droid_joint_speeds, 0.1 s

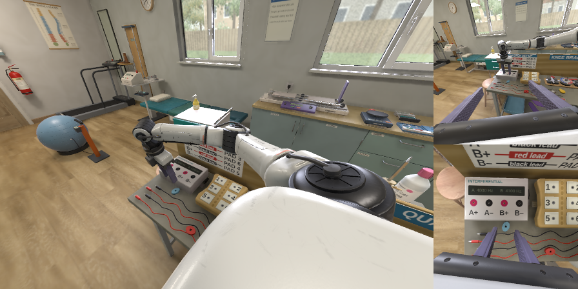R joints 68 43 -67 77 -115 100 127, 538 -354 111, -2 -17 -99, -99 14 0, 48. L joints 18 28 0 132 -95 81 -19, 403 70 321, 30 -89 -35, -94 -34 6, 128. Torso joints 389. Base. Head -58 34. Camera 117 -75 597, 44 -70 -56, -85 -53 0

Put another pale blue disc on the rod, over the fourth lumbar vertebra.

[-0.05, 0.01, -0.01, -0.02, -0.02, -0.06, -0.01, 0.63, 0.00, 0.00, 0.00, 0.00, 0.00, 0.00, 0.00, 0.00, -0.001, 0.000, 0.000, 0.00, 0.00, 0.00]
